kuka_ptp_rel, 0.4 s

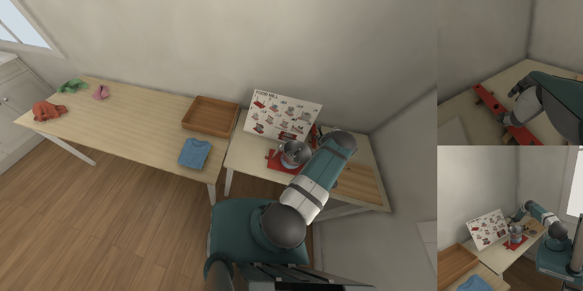R joints 43 78 62 -12 54, 651 -506 47, 64 7 -77, 11 -99 0, 27, tips 15 18 124, 15 76 126, 7 44 74. Torso joints 744. Base. Head 2 56. Camera 11 175 864, 55 2 -83, 3 -100 0

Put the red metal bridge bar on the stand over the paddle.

PTP_REL {A1 -0.17, A2 1.00, A3 -1.56, A4 0.64, A5 0.12}
GRIP(27.0)
